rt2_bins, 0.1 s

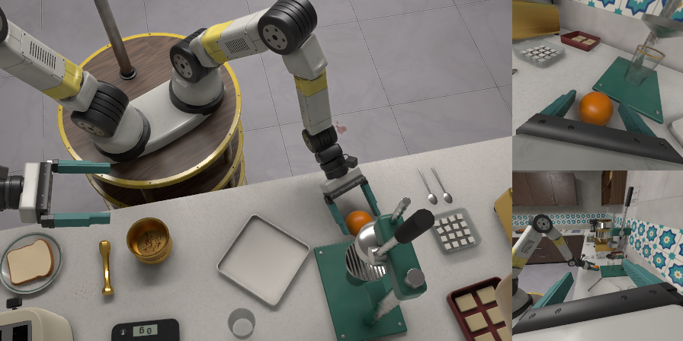R 440 -259 1335, 46 85 -28, 89 -41 20, 110. L 698 269 924, 86 -7 -50, -8 -100 0, 94. Camera 938 -246 2223, -37 26 -89, 58 81 -1

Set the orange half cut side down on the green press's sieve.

0 128 128 128 128 128 128 0 128 128 128 128 128 128 109
